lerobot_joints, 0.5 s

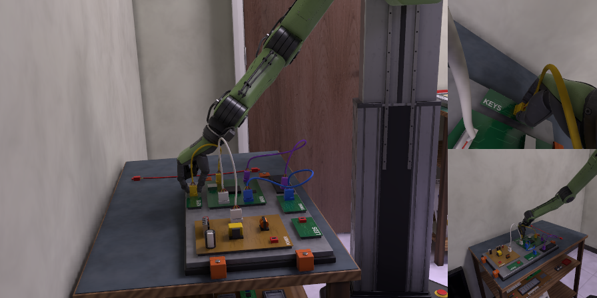R joints 9 37 46 -53 80, 368 -609 833, -3 0 -100, 7 -100 0, 3, tips 14 36 124, 15 62 125, 7 45 63, -10 43 56. Torso joints 886. Base. Camera 1546 -378 1271, -96 -12 -27, -11 99 -5
{"j1.pos": 9.2, "j2.pos": 37.3, "j3.pos": 46.4, "j4.pos": -52.8, "j5.pos": 80.0, "grip.pos": 3, "thumb_x.pos": 13.6, "thumb_y.pos": 35.7, "thumb_z.pos": 123.6, "index_x.pos": 15.4, "index_y.pos": 62.4, "index_z.pos": 124.6, "middle_x.pos": 6.9, "middle_y.pos": 44.8, "middle_z.pos": 63.0, "ring_x.pos": -10.0, "ring_y.pos": 43.3, "ring_z.pos": 56.1, "t1.pos": 886.5, "forward.pos": 0.0, "left.pos": 0.0, "turn_left.pos": 0.0}

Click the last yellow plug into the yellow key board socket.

{"j1.pos": 8.2, "j2.pos": 37.5, "j3.pos": 47.6, "j4.pos": -52.4, "j5.pos": 76.8, "grip.pos": 8, "thumb_x.pos": 13.9, "thumb_y.pos": 31.9, "thumb_z.pos": 124.2, "index_x.pos": 15.5, "index_y.pos": 66.2, "index_z.pos": 125.1, "middle_x.pos": 6.9, "middle_y.pos": 44.8, "middle_z.pos": 63.1, "ring_x.pos": -9.9, "ring_y.pos": 43.3, "ring_z.pos": 56.1, "t1.pos": 886.1, "forward.pos": 0.0, "left.pos": 0.0, "turn_left.pos": 0.0}
